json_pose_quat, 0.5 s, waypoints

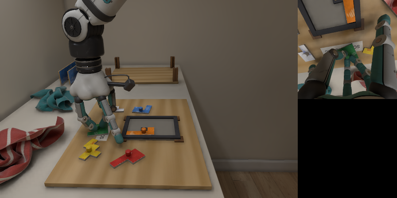R 720 -84 32, 0 0 -100, 82 57 0, 8, tips 0 -11 146, 103 -33 138, 7 10 147, -7 10 146, -102 -33 138. Camera 475 367 322, 20 -89 -40, -98 -21 -2
{"arm": {"position": [0.720, -0.084, 0.032], "rotation": [0.002, -0.461, -0.887, -0.001], "gripper": 0.008, "thumb": [0.000, -0.011, 0.146], "index": [0.103, -0.033, 0.138], "middle": [0.007, 0.010, 0.147], "ring": [-0.007, 0.010, 0.146], "little": [-0.102, -0.033, 0.138]}}

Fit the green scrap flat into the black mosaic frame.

{"arm": {"position": [0.715, -0.086, 0.049], "rotation": [0.002, -0.442, -0.897, 0.000], "gripper": 0.000, "thumb": [0.000, -0.001, 0.140], "index": [0.100, -0.032, 0.140], "middle": [0.001, 0.002, 0.142], "ring": [-0.002, 0.003, 0.141], "little": [-0.097, -0.032, 0.142]}}
